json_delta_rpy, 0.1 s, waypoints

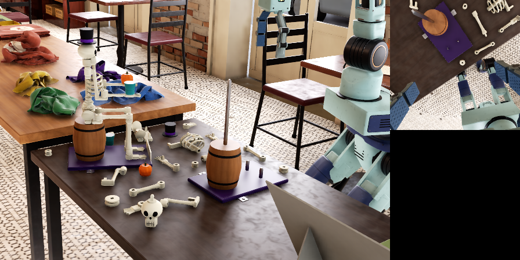R 418 110 399, 0 0 -100, 0 -100 0, 138. Base. Camera 1044 1552 741, -26 -90 -36, -96 26 4

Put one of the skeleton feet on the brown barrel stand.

{"arm": {"grip": 0.94}}
